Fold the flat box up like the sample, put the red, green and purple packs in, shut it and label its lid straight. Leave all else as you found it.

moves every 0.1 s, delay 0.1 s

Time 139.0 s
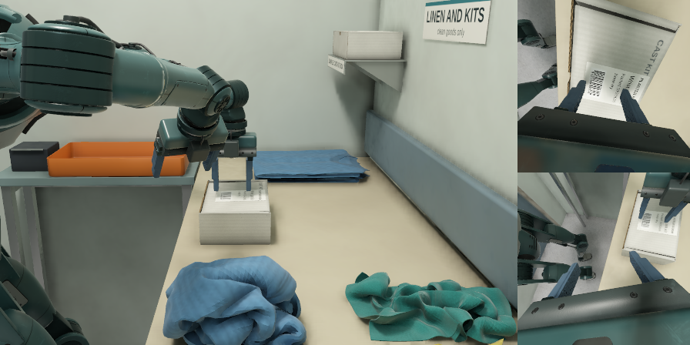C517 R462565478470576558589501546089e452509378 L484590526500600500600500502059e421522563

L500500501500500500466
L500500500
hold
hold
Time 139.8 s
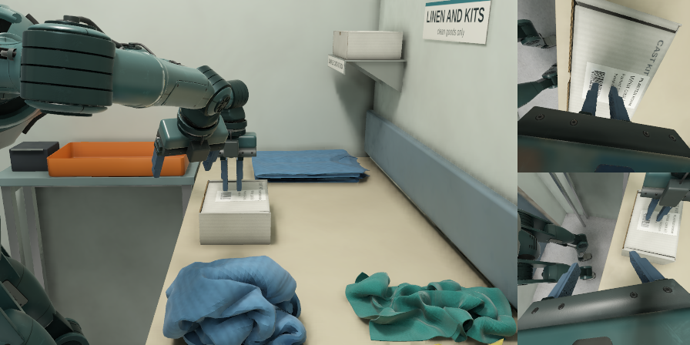C517 R462565478470576558589501546089e452509378 L484591526500600500600500502020e421522564

L500503500
L500509500
L500513500
L500509500
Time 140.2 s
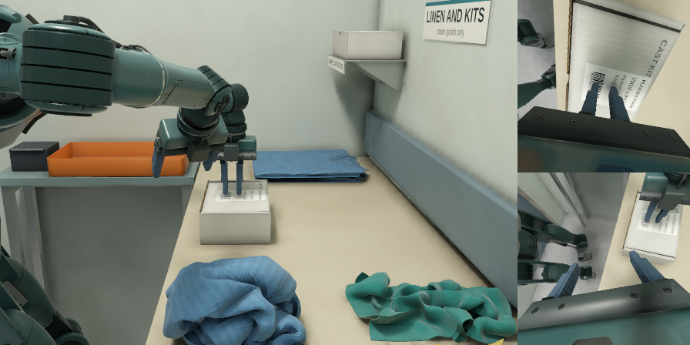C517 R462565478470576558589501546089e452509378 L484593526500600500600500502020e421523563

hold
hold
R501500500500500500520 L499489501500500500540e500490504
L498473505500500500540e498481510
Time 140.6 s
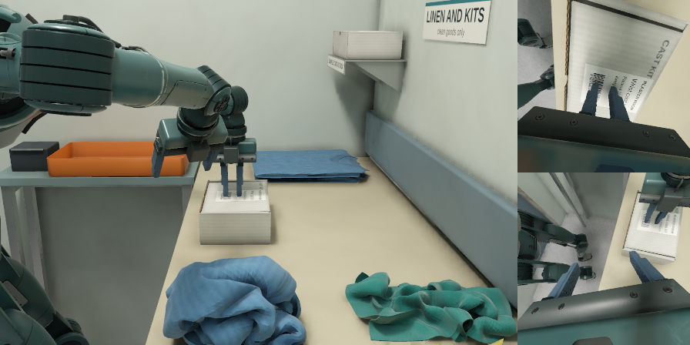C517 R462565478470576558589501546090e452509378 L484594526500600500600500502021e421524563

R500500500 L494460519500500500540e495476521
L488457531500500501540e488475532
L486457539500500501540
L486458539500500500540
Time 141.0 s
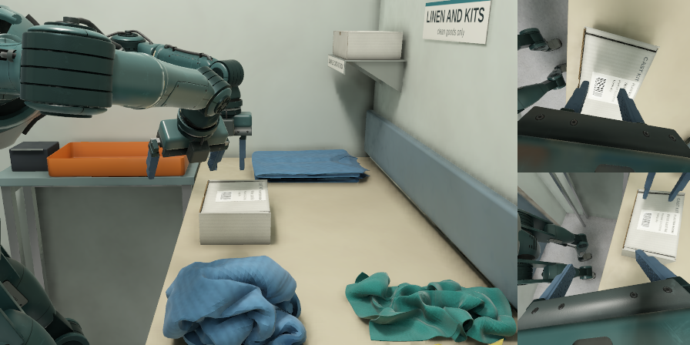C517 R462565478470576558589501546109e452509378 L481578535500600500600500502057e418515571

L488465533500500500540
L491474524500500501540
L495486513500500501500
L498494505
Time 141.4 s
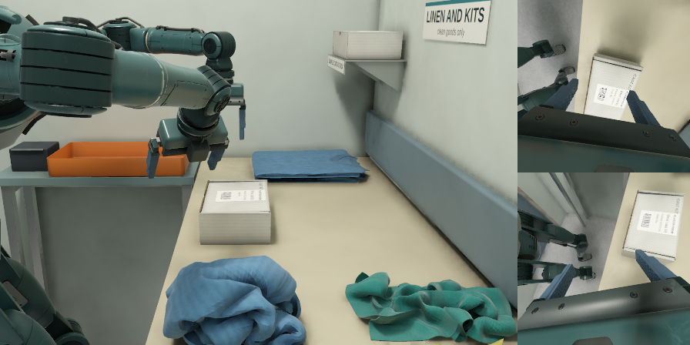C517 R462565478470576558589501546109e452509378 L476564548500600500600500502093e411507583

hold
hold
L500500500
hold
L501502498500500500470
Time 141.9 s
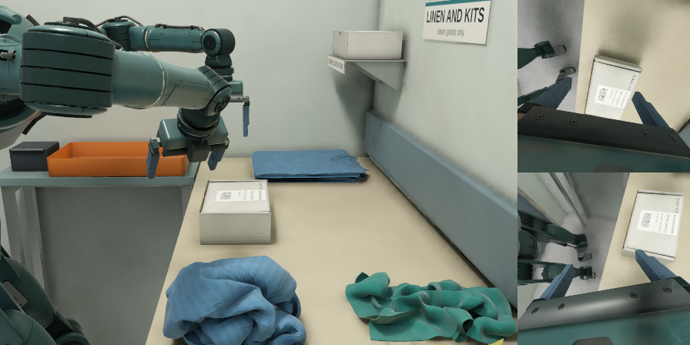C517 R462565478470576558589501546109e452509378 L476563548500600500600500502110e410507584

L509514485500500499500
L517527470e518511474
L522533463500500499500
L522533462500500498500
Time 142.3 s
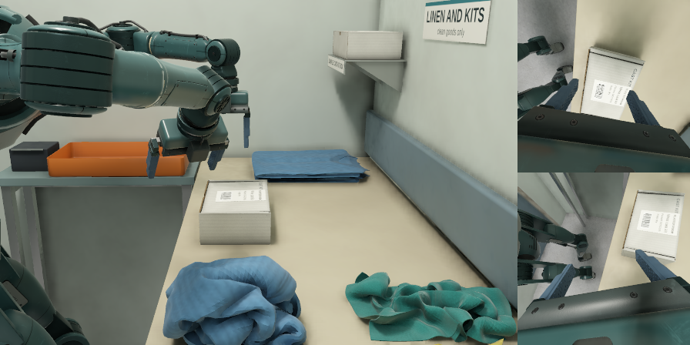C517 R462565478470576558589501546109e452509378 L481571540500600500600500502083e414509578

L520534465500500497500
L518535469
L512535480
L506532492
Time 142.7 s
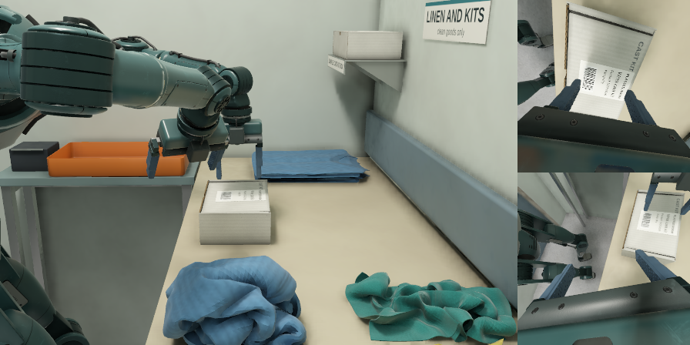C517 R462565478470576558589501546109e452509378 L489585526503600500600497502080e421518563

L501526499
L500520500
L500511500
hold
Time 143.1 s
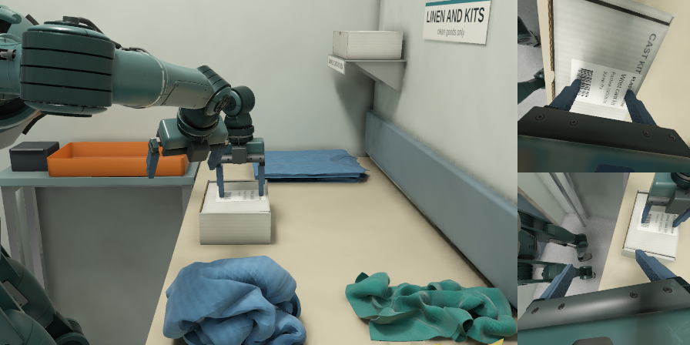C517 R462565478470576558589500546109e452509378 L489594526503600500600497502080e422524558

hold
hold
hold
L500493502500500499530e498491507
L498477506e499482513
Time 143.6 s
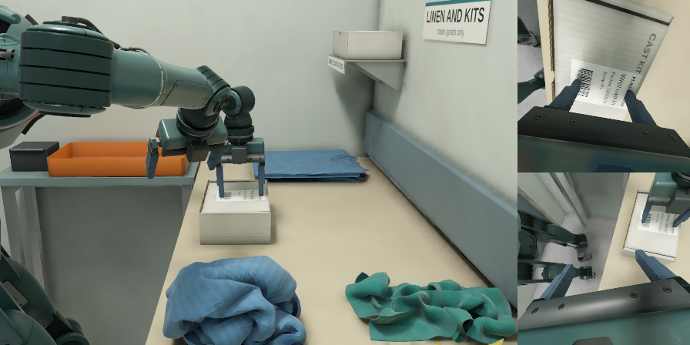C517 R462565478470576558589500546109e452509378 L489594526503600500600497502080e422524558

L494462518
R499499500 L488457530
L487455539
L486458540
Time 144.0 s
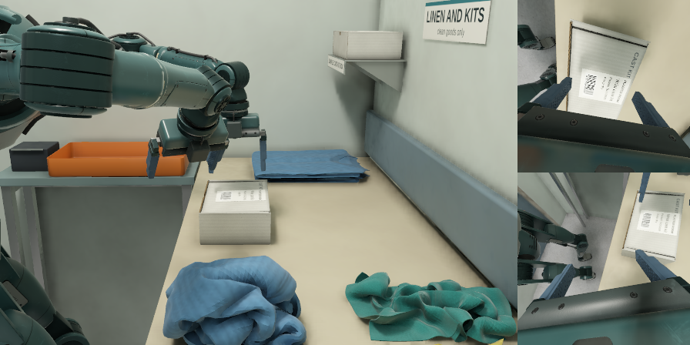C517 R462565478470576558589501546109e452509378 L486579535504600500600496503110e419516568

L488465533
L491474524e488484518
L495485513
L498494507
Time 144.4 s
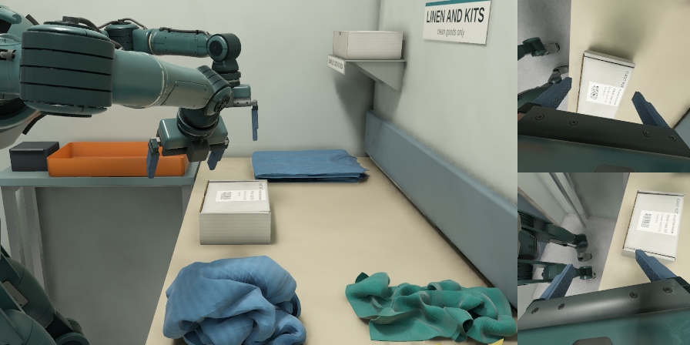C517 R462565478470576558589501546109e452509378 L482565547504600500600496502110e413508580

L500499502
hold
hold
hold
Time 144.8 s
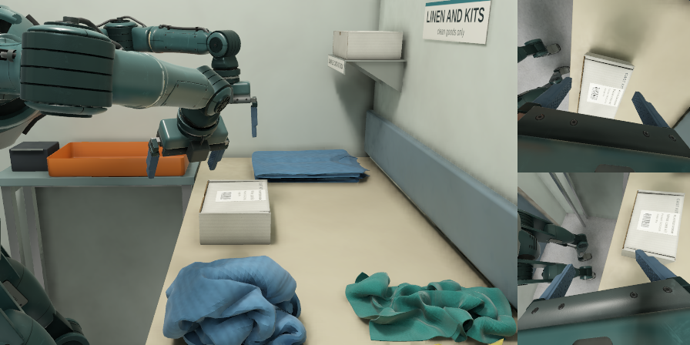C517 R462565478470576558589501546109e452509378 L482564548504600500600496502110e412507581

hold
hold
hold
hold
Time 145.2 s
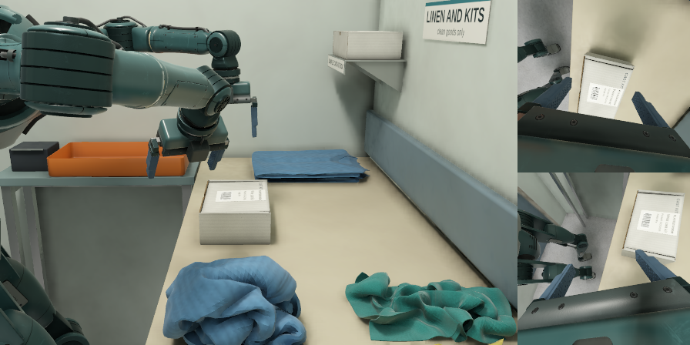C517 R462565478470576558589501546109e452509378 L482564548504600500600496502110e412507581

hold
hold
hold
hold
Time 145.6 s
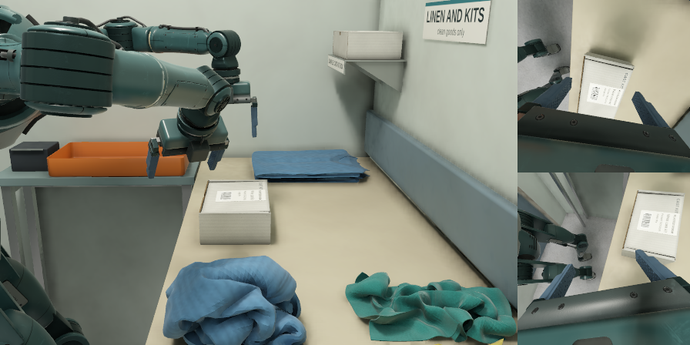C517 R462565478470576558589501546109e452509378 L482564548504600500600496502110e412507581

done
